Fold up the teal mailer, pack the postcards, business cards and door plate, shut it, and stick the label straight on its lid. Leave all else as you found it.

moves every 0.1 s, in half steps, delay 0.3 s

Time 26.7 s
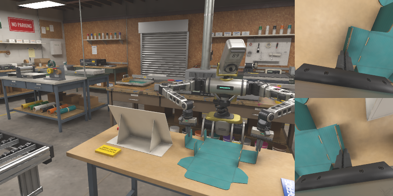C513 R573644576507600496413508549002e535575640 L665644525493600504413492548002e734576553

R542456477500498500500 L457458525500500500500e472474488
R550464473501500502500 L450464529499500496500e460478486
R555472470504500507500e512492472 L445472532498502493500e450484485
R557484469505500510500e542480435 L445484532497502491500
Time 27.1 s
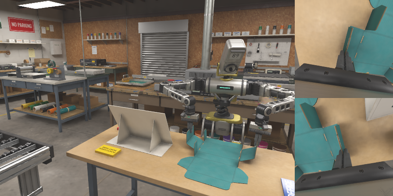C513 R576636574505600497413505549002e536571636 L662636526495600502412495548002e731572552

R552494472505498510500e546482437 L450494529497500491500
R537502480503498505500e530492463 L465504521499500496500
R515508492499500498500e507504492 L484510510501500502500
R487514509495500490500 L512514493505500510500
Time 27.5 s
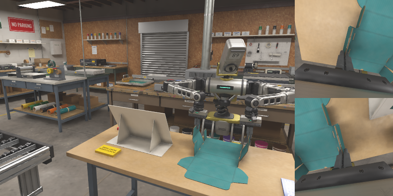C513 R586627569496600502413495549002e544566624 L652627532504600497413505548002e720567548

R462520522490500484500 L540520478509500517500
R448530528487500480500 L552530472512500522500
R450536529487500475500 L552536472514500523500
R460536523488500478500 L542538477512500522500
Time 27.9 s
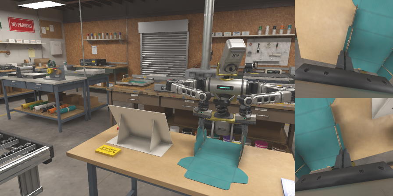C513 R589626567495600503413494548002e546565621 L649626534505600497413506548002e717566548

R472532517491500483500 L530534484511500518500
R487520509495500490500 L514522494507500511500
hold
hold
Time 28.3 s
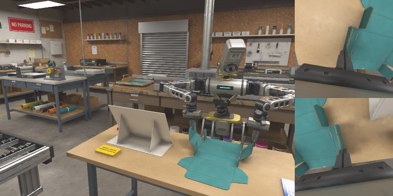C513 R578632573510599494413512548002e535570638 L660632527489599505413488548002e733571552

R502504499501500498540 L499504502501500502524
R502504499499500498540
R500502500501500498540
R499500502500500500540 L500500500
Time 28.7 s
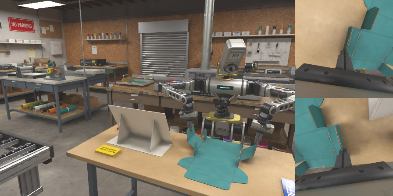C513 R576634574514599492414516548002e534572642 L662634526486599507414484548002e735573553

R500500500500500500540
R500502500500500500540
R500500500500500500528
R500500500
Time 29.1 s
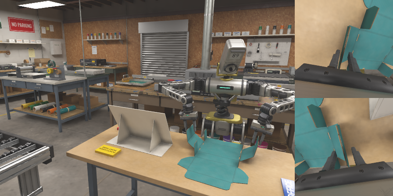C513 R576634574515599491414517548063e534572642 L662634527484598508414483548026e735573553

R498494499 L500496500
R493468502 L503468497
R491440503 L507438498
R504434493501500502500 L510440516497500497500
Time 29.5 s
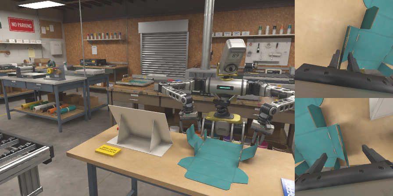C513 R576634574515599491414517548110e534572642 L662634527484598508414482548026e735573553

R521446479505500506500 L512458537495500494500
R541466462507500511500e531468432 L511476555493500494500
R557484450508500515500e545474413 L509490569492500493500e518484510
R567502443506500514500e558486405 L510504580490498491500
